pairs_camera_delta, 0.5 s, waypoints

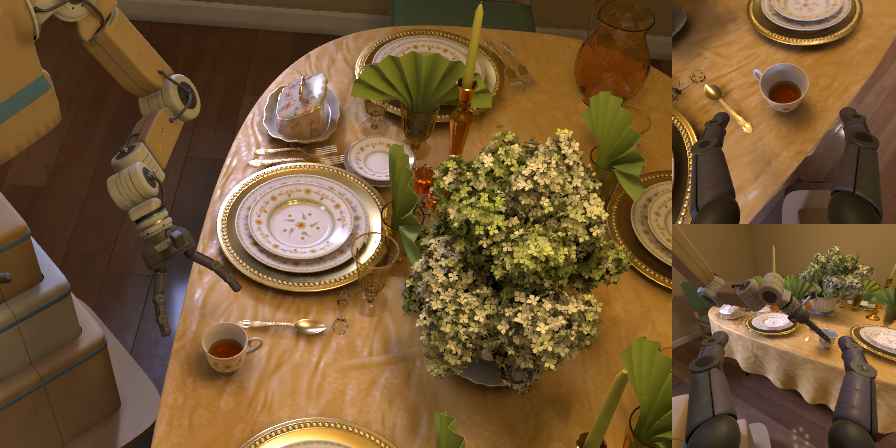R -552 35 1526, 92 -21 33, 38 70 -61, 126, tips 0 -74 146, 0 74 147. L -234 142 1628, 47 87 12, -75 47 -47, 126, tips 0 74 146, 0 -74 147. Camera 1396, 3 -68 -73

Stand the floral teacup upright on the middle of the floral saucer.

R: position x=+0 y=-1 z=+1 rotation rx=-0.1 ry=+0.0 rz=+0.0 | L: position x=+12 y=+23 z=+3 grip=-29 thumb thumb_x=+0 thumb_y=-17 thumb_z=+0 index index_x=+0 index_y=+21 index_z=+0
